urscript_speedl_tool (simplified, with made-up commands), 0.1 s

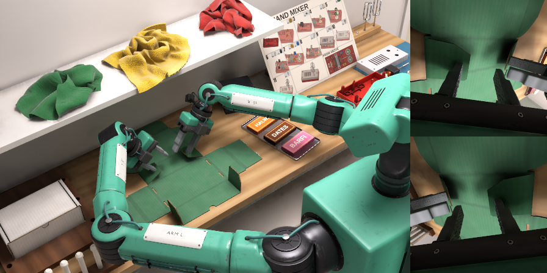R -147 1157 1265, -48 81 -33, 66 59 47, 50. L -223 1157 1214, 48 81 34, 66 -59 46, 50. Base. Camera 1211, -4 66 75, 100 6 0

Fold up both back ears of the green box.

right: speedl(in_tool([-0.002, 0.019, 0.040, 0.05, -0.01, 0.00]), a=5)
right: rq_move(139)
left: speedl(in_tool([0.002, -0.020, 0.040, -0.05, -0.02, 0.00]), a=5)
left: rq_move(140)
set_base([0.000, 0.000, 0.00])
